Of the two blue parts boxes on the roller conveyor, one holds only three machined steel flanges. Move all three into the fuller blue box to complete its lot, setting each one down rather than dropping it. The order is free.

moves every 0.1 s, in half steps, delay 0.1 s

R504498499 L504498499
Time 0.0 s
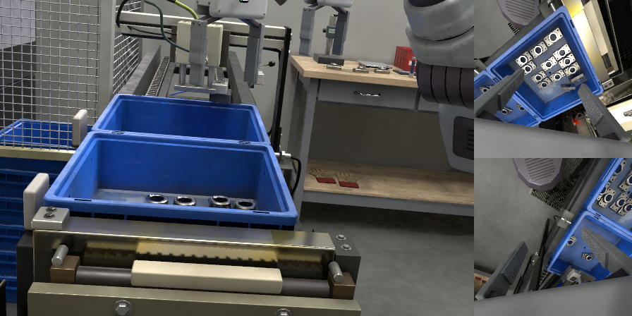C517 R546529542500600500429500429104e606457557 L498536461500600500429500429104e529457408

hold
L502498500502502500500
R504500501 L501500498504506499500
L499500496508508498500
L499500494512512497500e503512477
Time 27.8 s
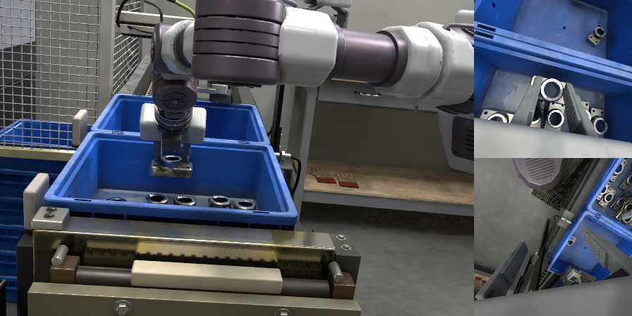C517 R546529542500600500429500429104e606458557 L476584508496574567600500506039e502515403

hold
hold
hold
hold
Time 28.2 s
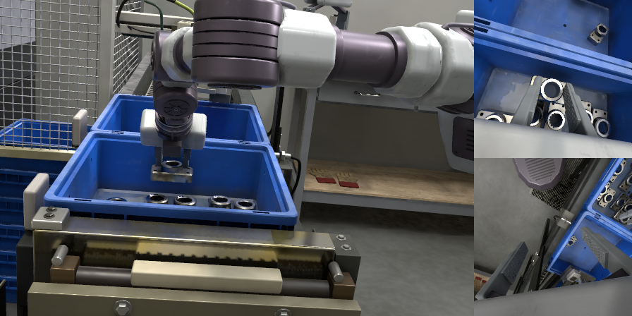C517 R546529542500600500429500429104e606458557 L476586508496574567600500506039e501515403

L504500507500502500500
L504508516
L503516514
L501522506
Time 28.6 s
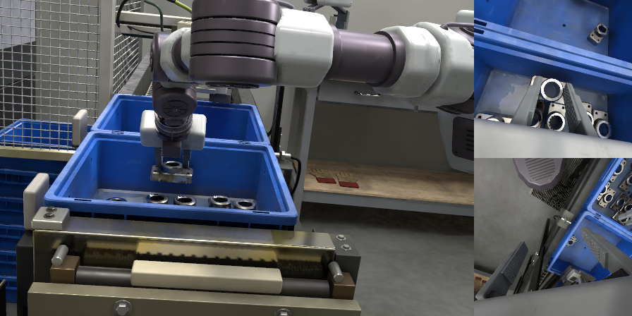C517 R546529542500600500429500429104e606458557 L476587509497574567600500505039e501515405

L504526499
L504528499
L504528499
L504526499
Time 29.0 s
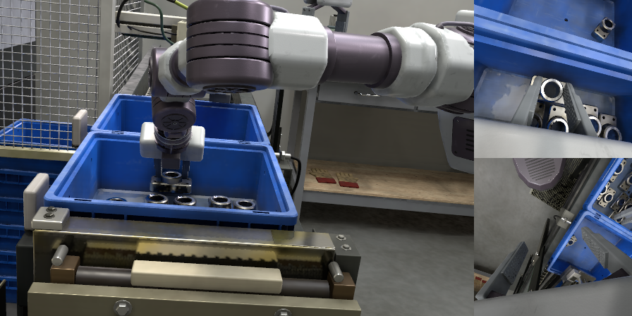C517 R546529542500600500429500429104e606458557 L476593510497574567600500505039e500517407

L502518500
L502512500
L502502501
hold
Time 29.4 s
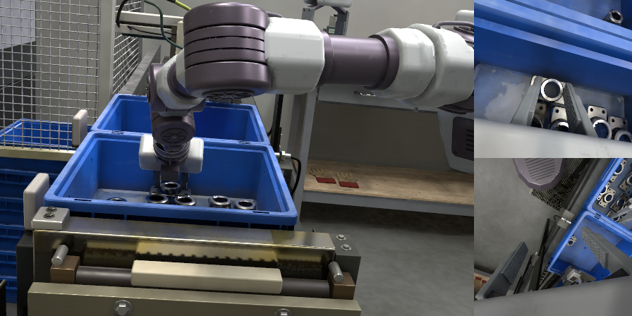C517 R546529542500600500429500429104e606458557 L476598510497574567600500505039e499519408

L504498499
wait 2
L504500499500500500514
L504500499500500500509
hold
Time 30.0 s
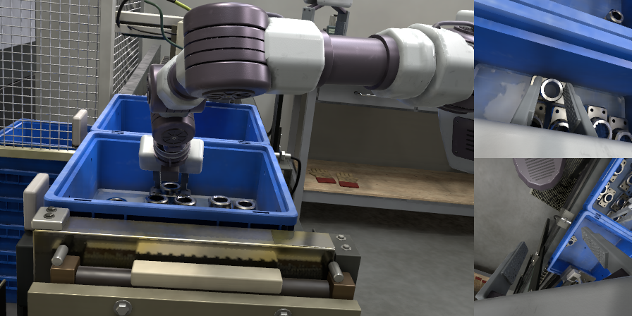C517 R546529542500600500429500429104e606458557 L476598510497574567600500505041e499519408

hold
L504486499
L505466495500502500500
L508442492500506502500
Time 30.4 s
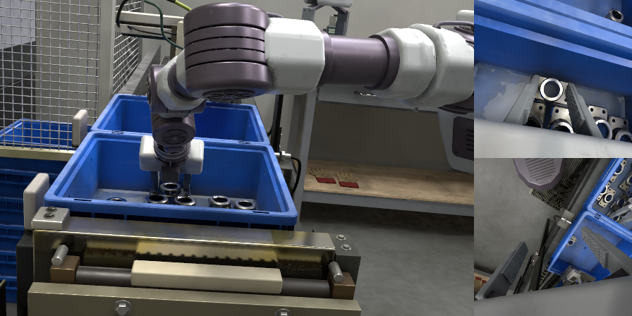C517 R546529542500600500429500429104e606458557 L476598510497574567600500505048e499519408

L515428486500512502500
L523420486500518502500
L532422488500524500500e507474488
L535424500502528500507e502472500
